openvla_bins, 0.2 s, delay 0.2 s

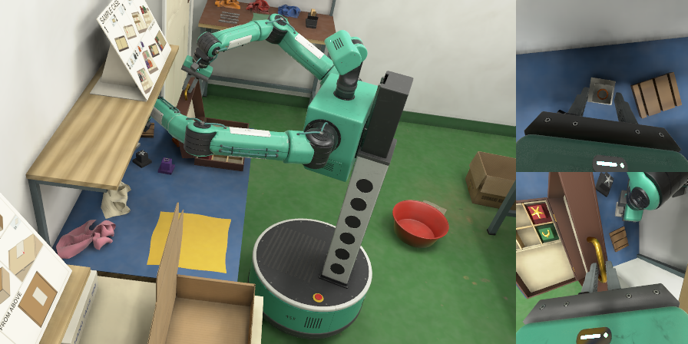R -280 -334 1983, -47 69 56, -88 -40 -24, 16. L -509 -138 2017, -44 64 64, 34 -54 77, 50. Base. Camera 2007, 13 -78 -61

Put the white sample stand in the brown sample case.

128 128 128 128 128 128 37 128 128 127 128 128 128 54 128 128 128
